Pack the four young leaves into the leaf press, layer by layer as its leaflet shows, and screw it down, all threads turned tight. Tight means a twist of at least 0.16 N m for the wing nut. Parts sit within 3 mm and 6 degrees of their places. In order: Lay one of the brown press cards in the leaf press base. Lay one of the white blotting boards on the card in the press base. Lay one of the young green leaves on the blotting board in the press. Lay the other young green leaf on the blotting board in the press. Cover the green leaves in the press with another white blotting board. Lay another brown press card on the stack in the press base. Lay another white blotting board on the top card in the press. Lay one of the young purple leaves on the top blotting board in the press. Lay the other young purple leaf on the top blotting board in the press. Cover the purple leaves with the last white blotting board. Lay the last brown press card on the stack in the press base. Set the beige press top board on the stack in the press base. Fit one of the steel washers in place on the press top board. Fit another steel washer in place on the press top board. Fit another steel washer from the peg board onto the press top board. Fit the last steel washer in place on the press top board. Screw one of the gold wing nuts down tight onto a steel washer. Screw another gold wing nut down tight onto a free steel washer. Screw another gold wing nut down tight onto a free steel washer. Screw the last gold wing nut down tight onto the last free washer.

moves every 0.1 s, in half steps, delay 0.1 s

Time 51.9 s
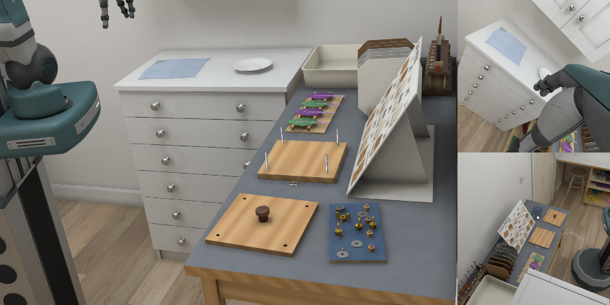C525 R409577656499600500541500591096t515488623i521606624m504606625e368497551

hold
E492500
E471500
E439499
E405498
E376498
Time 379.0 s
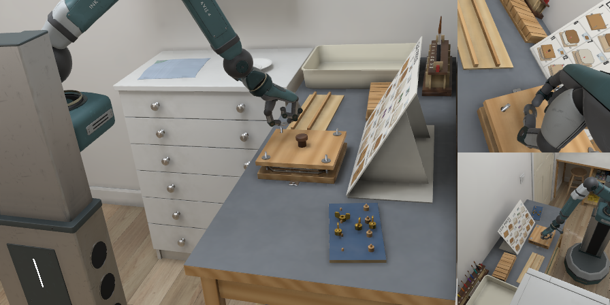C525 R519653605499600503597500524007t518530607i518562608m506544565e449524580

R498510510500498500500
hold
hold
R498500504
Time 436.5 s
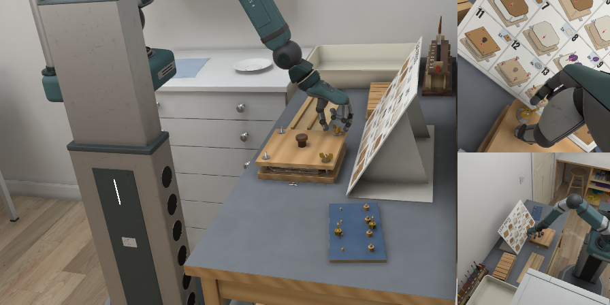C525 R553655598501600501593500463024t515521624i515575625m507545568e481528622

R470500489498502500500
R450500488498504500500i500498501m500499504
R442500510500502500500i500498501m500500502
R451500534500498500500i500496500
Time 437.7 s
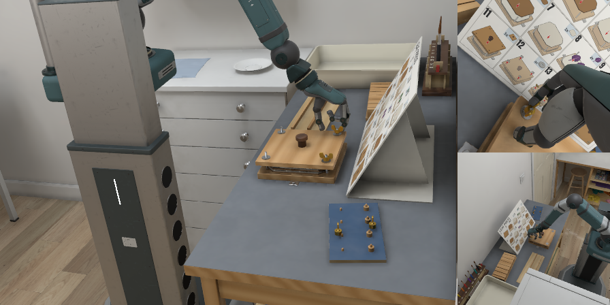C525 R551655599499600500593500464025t515518624i516573625m506543574e480527623

R440500510500502500500i499501500
R455500535500496500500i499497500
R490502546500492500500
R525500539500490500500i501495500
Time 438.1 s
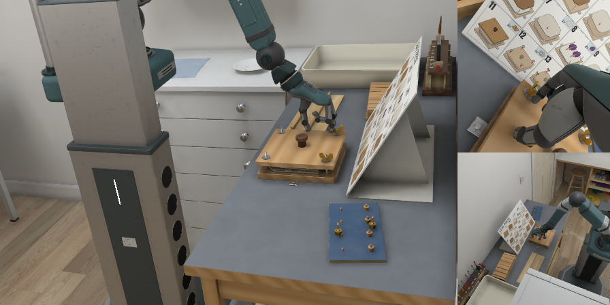C525 R541655602500600500593500464028t515518624i514579625m506543574e477523623

R551502514i501496500
R558502488i501497500
R539502463500504500500i501500500
R506500452500510500500i500503500
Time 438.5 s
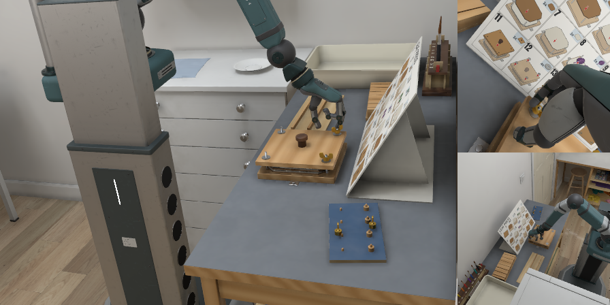C525 R550655603500600500594500467024t515518624i515571625m506543574e480526624

R469500463500510500500i500504500
R446500486500506500500i499503500
R443500518500500500500
R461500539500496500500i499497500
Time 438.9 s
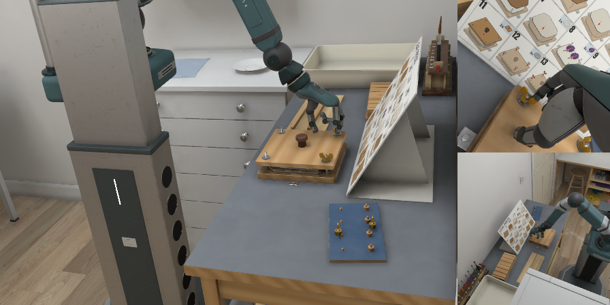C525 R545655598500600500593500462028t515518624i515580625m506543574e479525622

R498502546500492500500i500495500
R531502537500490500500i501495500
R554502508i501496500
R555502480500500502500
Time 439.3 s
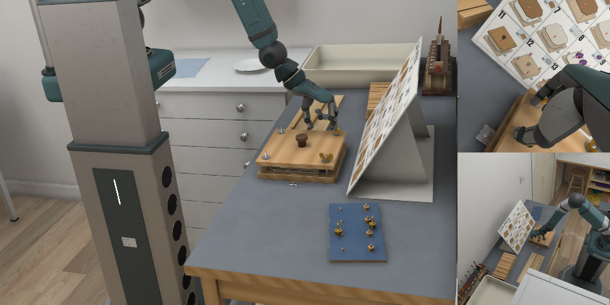C525 R545655605500600500594499467025t515518624i515574625m506543574e479524625

R533502457500506502500
R498500452500510500500i500504501
R461500469500510498500
R442500492i499503500
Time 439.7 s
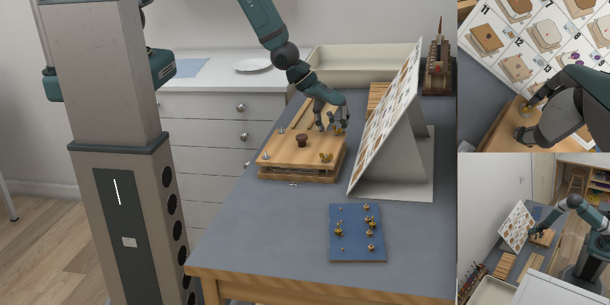C525 R550655598500600500593500463026t515518624i516575626m506543574e480527622

R445500524500498500500
R467500543500494502500
R506502546500490502500i500494499
R537500531500492500500
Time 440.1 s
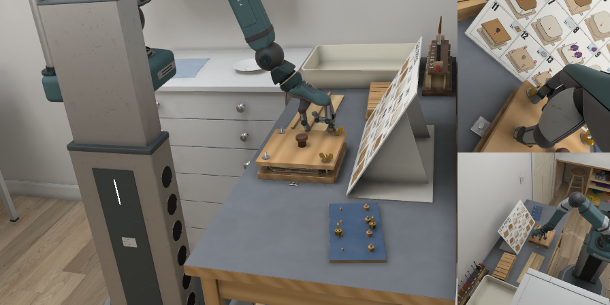C525 R541655603500600500593500464027t515518624i514578625m506543574e478523623

R552502500i501497500
R547502480500500502500
R527502481
R512500492500502500500i500505501
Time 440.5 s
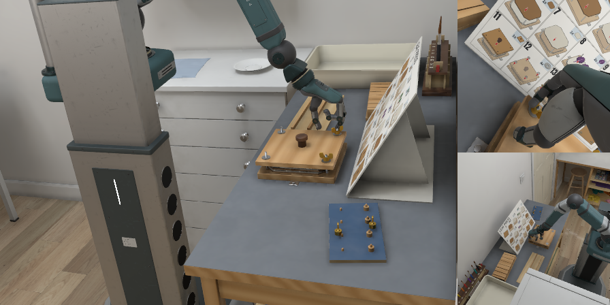C525 R550655603499600500594500467023t515518624i516569625m506543574e480526624

Ri500506501
R500500498i499506500
hold
R504500496i499505500
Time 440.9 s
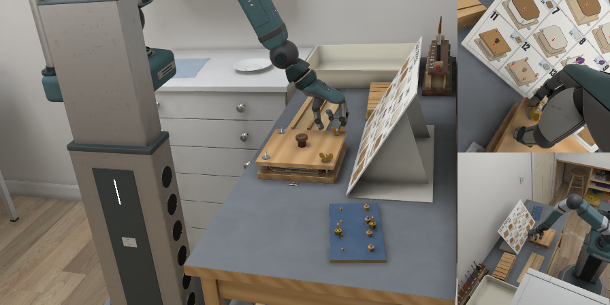C525 R551655602500600500594500466025t515518624i516574625m506543574e481527624

R506500494
R502500492i499503500
R496500490500502500500
R492498488500504500500
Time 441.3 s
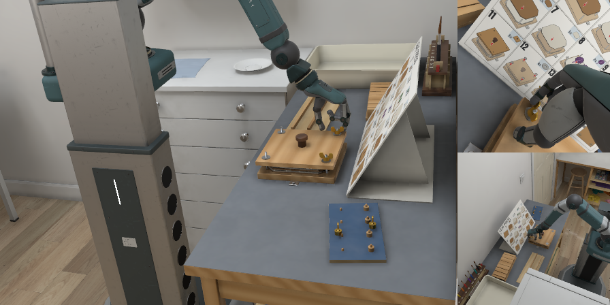C525 R551655601500600500594500466027t515518624i515576625m506543574e481527623

R490498486
R486500486500504500500i499500500
R481500485500504500500i499498500
R477500485500504500500
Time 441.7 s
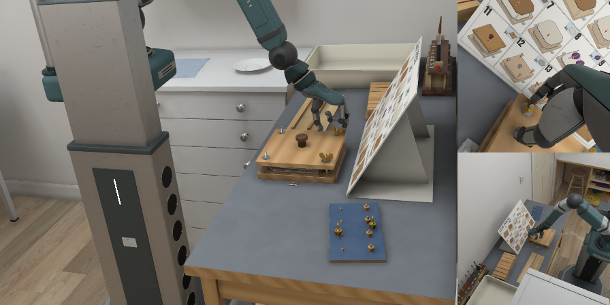C525 R550655600500600500593500464028t515518624i516580626m506543574e480527623

R475500485500504500500i498494500
R479500485i497491500
Ri497488499
Ri496485499
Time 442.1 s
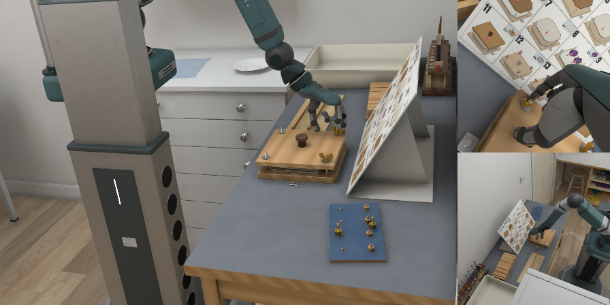C525 R548655599500600499593499464031t515518624i518585626m506543574e479526622

Ri496483498
Ri496482498
Ri496480498
Ri496479497
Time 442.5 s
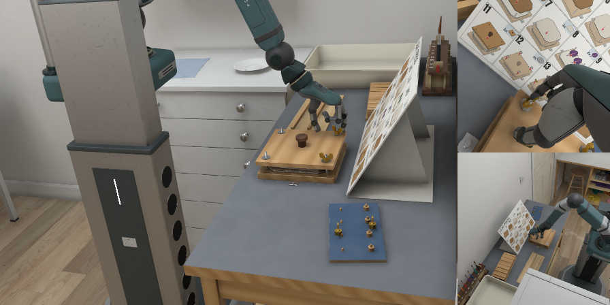C525 R548655599500600499593499464030t515518624i518584626m506543574e479526622

Ri497478497
Ri497477496
Ri497476496
Ri498475495
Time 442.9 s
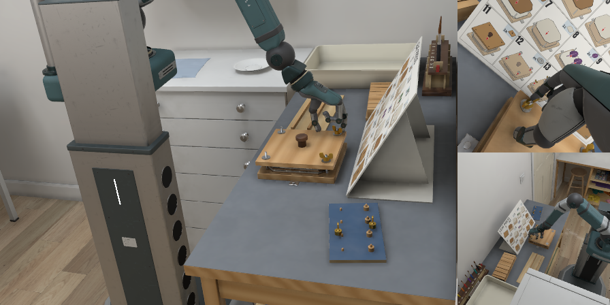C525 R548655599500600499593499464029t515518624i516582626m506543574e479526622

Ri498474495
Ri499474495
Ri500473494
hold
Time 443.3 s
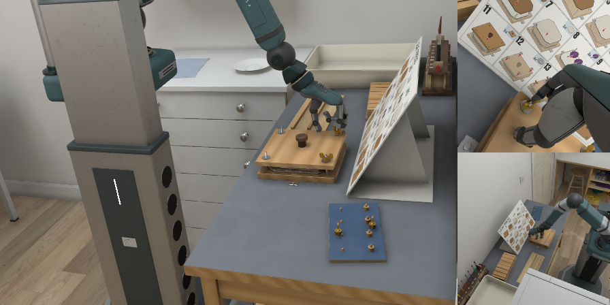C525 R549655599500600499593499464028t515518624i514580626m506543574e479526622

Ri501473494
Ri502472494
R480500487i502472494
R490500490i502471493
R500500496502502502500i502471493
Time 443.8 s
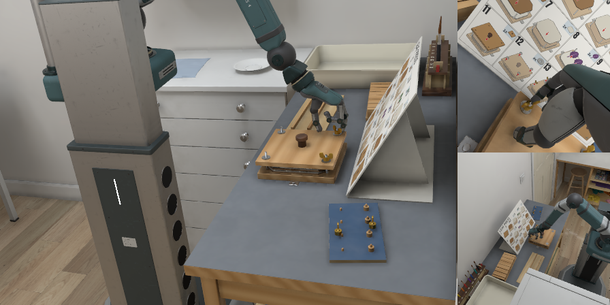C525 R549655599500600499593499464028t515518624i514578625m506543574e479526622

R506500500500500502500
R506500502500498500500
R500502502i502482494
R496494502i501489496
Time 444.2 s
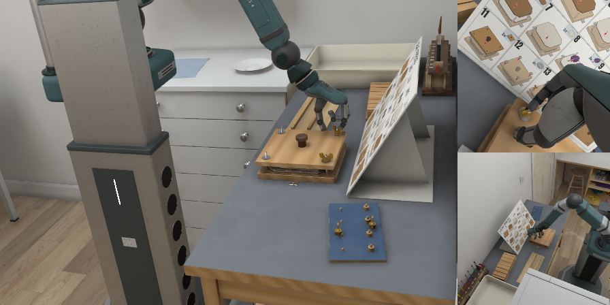C525 R552655599501600499594499465019t515518624i516562623m506543574e480527623

R494472504i500492497
R498452494500502502500t500505500i500500501
R507450466t500506500i499510503
R518466443498504502500t500506500i499513504
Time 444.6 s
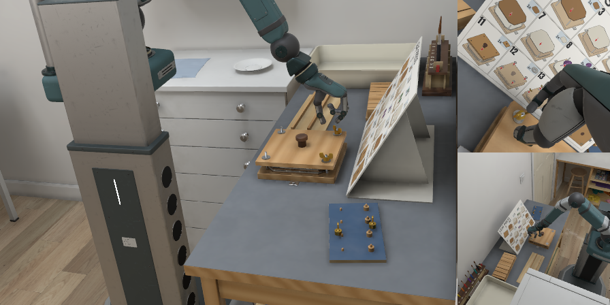C525 R552650599500600500593500464016t515519624i516557621m506543574e478524623

R522484435498506502500t500501500i500505502
R516494447498504500500t500504499i500496500m500500498
R507496470498502500500t500502500i499500500m500500499
Rt500507499i500497499m500500499
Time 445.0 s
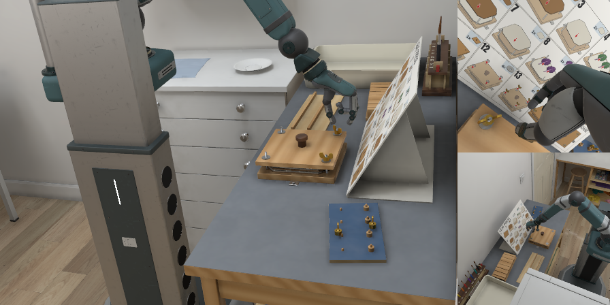C525 R556645587499600498592500461014t516525624i516565625m506543573e477524620

Rt500500501i500502500m500500501
hold
B498500500
B489500500
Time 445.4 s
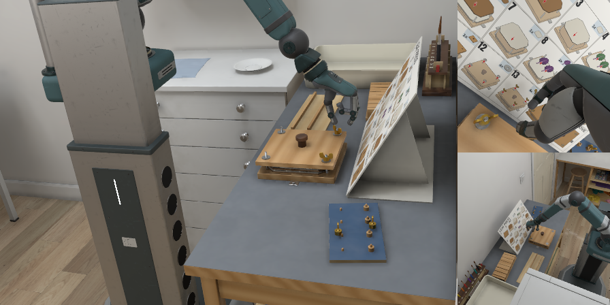C525 R556645587499600498592500461014t515526625i516566625m506543574e477525619

B475500500
B461500500
B450500500
B441500500
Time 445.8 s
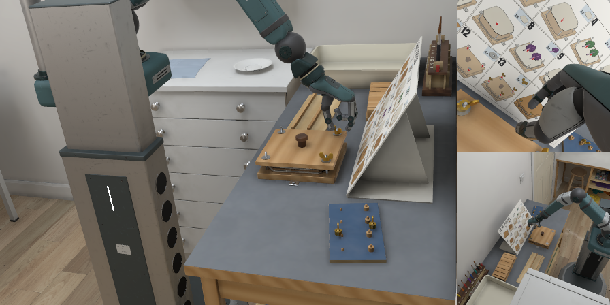C525 R552645575499600498592500461014t515526625i516567625m506543574e474525611

B437500500
B438500500
B443500500
B451500500
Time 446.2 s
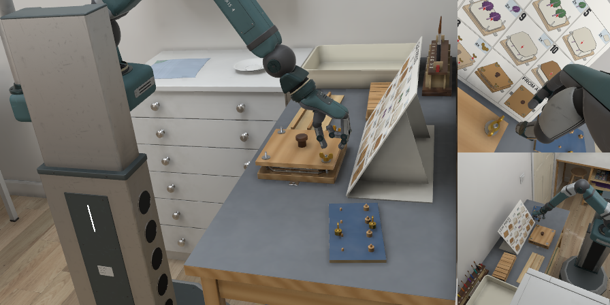C525 R544645554499600498592500461014t515526625i516567625m506543574e465525587

B463500500
B477500500
hold
hold
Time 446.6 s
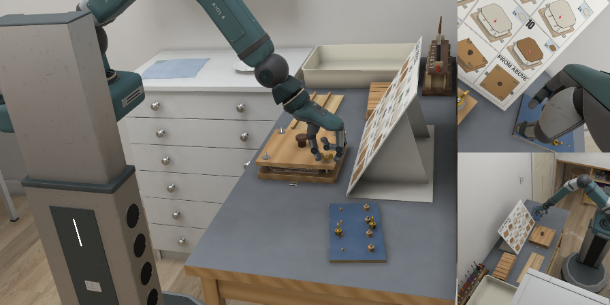C525 R538645539499600498592500461014t515526625i516567625m506543574e460525572

hold
R500500498
hold
hold
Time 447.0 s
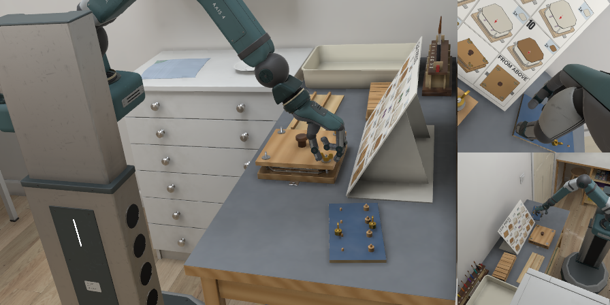C525 R538645539499600498592500461014t515526625i516567625m506543574e460525572

hold
hold
R509510466498502500500
R520520431496504502500
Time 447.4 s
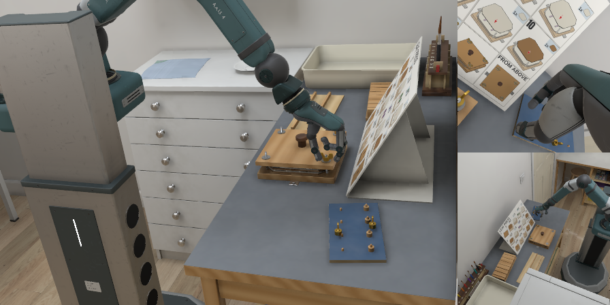C525 R539645539499600498592500461014t515526625i516567625m506543574e460525572

R525526413496506502500
R523526413496506502500
R521526415496504500500
R523526413494504500500
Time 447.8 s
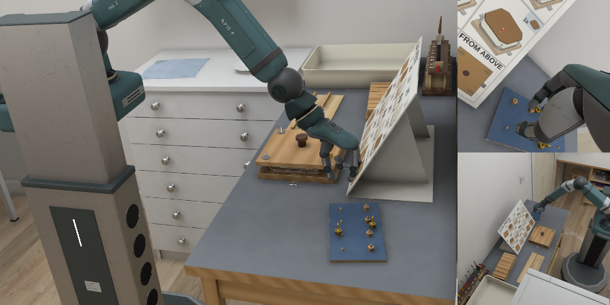C525 R543651521497600495590501457014t515526625i516567625m506543574e463534564

R523526411494504500500
R521526415496502502500
R518528427496502502500
R514530443496502500500
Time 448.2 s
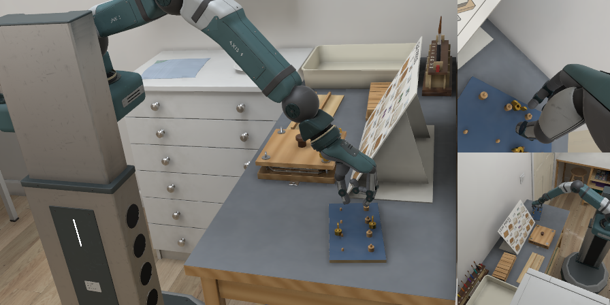C525 R548656504495600493589501455014t515526625i516567625m506543574e466547556

R509520466
hold
hold
hold
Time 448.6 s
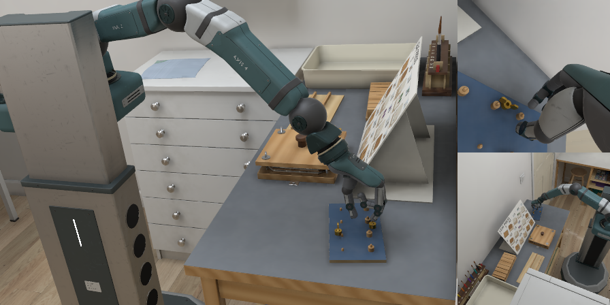C525 R550660498495599491589501455014t515526625i516567625m506543574e467555553

R516512505500498500500
R530524511500496500500
R524532511
R510530504
